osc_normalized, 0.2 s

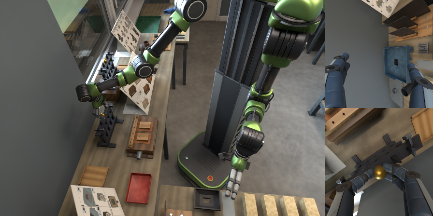R 592 -465 207, 11 6 -99, 97 21 11, 17, tips 0 -17 144, 12 17 146, -12 18 146. L 470 358 335, 78 28 -56, -50 -27 -83, 126, tips 0 75 145, 12 -74 147, -12 -74 147. Base. Camera 826 420 1214, -40 -50 -77, -73 68 -6

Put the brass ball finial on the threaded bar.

[-0.004, -0.001, -0.034, 0.000, 0.000, 0.000, 0.96, 0.000, 0.000, 0.000, 0.000, 0.000, 0.000, 0.000, 0.000, 0.000, -0.003, 0.000, 0.001, 0.000, 0.000, 0.000, -1.00, 0.000, 0.000, 0.000, 0.000, 0.000, 0.000, 0.000, 0.000, 0.000, 0.000, 0.000, 0.000]
